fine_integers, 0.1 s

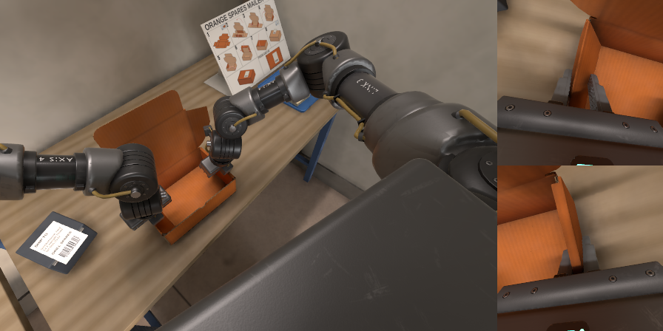R 549 -182 24, 36 7 -93, 20 -98 1, 9. L 491 48 59, 38 10 -92, 25 -97 0, 27. Base. Camera 107 -37 686, 49 -31 -82, -53 -85 0
54905,-18150,2378,-30366,-3162,-5858,943,49115,4768,5854,-30058,-3781,-6118,2725,0,0,0

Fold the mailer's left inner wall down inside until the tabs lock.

55072,-17733,1528,-29988,-3410,-6652,700,49731,5406,4325,-29905,-3765,-6666,1725,6,0,0
